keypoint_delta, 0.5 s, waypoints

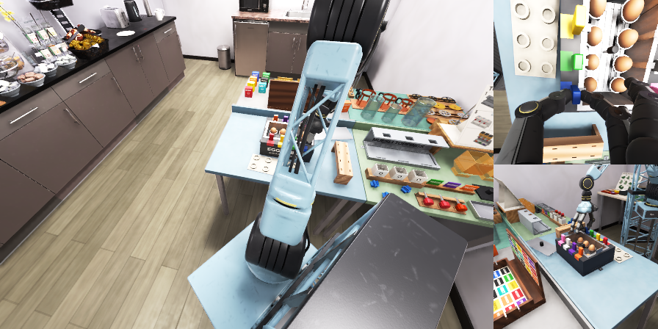R 323 675 735, -10 99 12, 23 -10 97, 10, tips 0 -18 175, 30 95 176, 0 15 178, -30 95 176. Camera 1584, 0 77 64, 100 0 0

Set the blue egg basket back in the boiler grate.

R500500500499501492503499508t500496500i500517491m500505500r500515492
